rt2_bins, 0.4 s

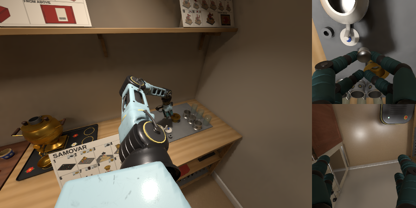R 331 -477 1267, 0 0 -100, 0 100 0, 112, tips 19 -66 131, 19 66 131, -19 66 131, -19 -66 131. L 296 687 940, 15 3 -99, -17 99 0, 14, tips 19 15 130, 19 -15 130, -19 -7 128, -19 7 127. Base. Head 78 36. Camera 70 87 1517, 17 79 -59, 98 -21 0

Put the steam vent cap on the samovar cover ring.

0 129 128 128 128 128 128 0 128 128 128 128 128 128 128 128 128 128 128 128 128 128 128 128 128 128 255 128 128 128 128 128 128 128 128 128 128 128 128 88 121 132 128 128
